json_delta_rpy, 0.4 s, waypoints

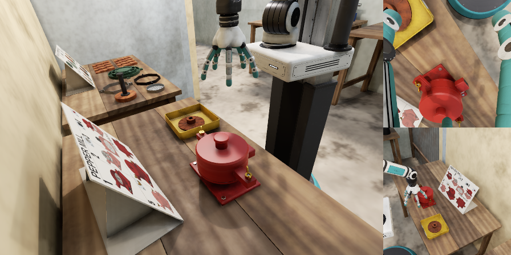R 358 151 260, 0 0 -100, -18 98 0, 158, tips 0 -90 146, 85 -28 147, 53 73 147, -53 73 147, -86 -28 146. Camera 675 816 517, -20 -82 -54, -95 30 -10

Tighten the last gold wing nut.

{"done": true}
